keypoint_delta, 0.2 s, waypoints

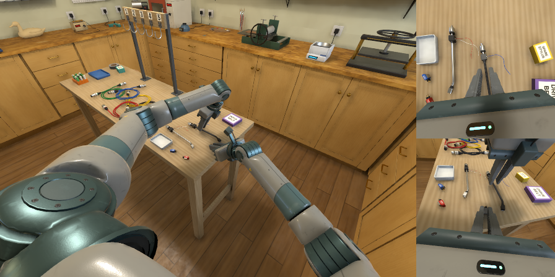R 24 601 604, -43 58 69, 85 -1 53, 11. L -34 593 740, -32 92 24, 60 0 80, 21. Camera 1422, 0 67 74, 100 0 0

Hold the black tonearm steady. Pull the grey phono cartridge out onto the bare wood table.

R500503500486501490515501508 L467469491512501508497501492
